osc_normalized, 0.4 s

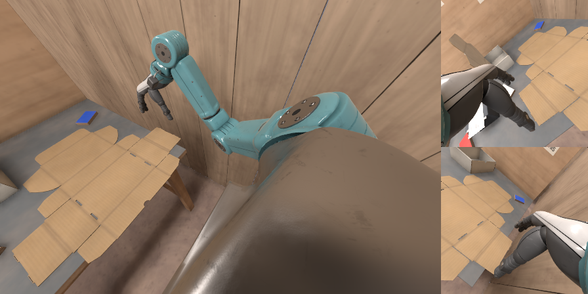R 542 -307 930, -6 14 -99, 99 9 -5, 96, tips 15 -12 123, 21 106 124, 4 106 125. L 542 171 931, -7 -13 -99, -99 9 5, 96, tips 15 12 123, 21 -106 124, 4 -106 125. Base. Head -60 52. Camera 143 -68 1263, 31 -53 -79, -87 -50 0

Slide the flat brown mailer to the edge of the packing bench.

[0.000, 0.000, 0.000, 0.000, 0.000, 0.000, -1.00, 0.000, 0.000, 0.000, 0.000, 0.000, 0.000, 0.000, 0.000, 0.000, 0.000, 0.000, 0.000, 0.000, 0.000, 0.000, -1.00, 0.000, 0.000, 0.000, 0.000, 0.000, 0.000, 0.000, 0.000, 0.000, -0.024, -0.042, -0.025, 0.000, 0.000]
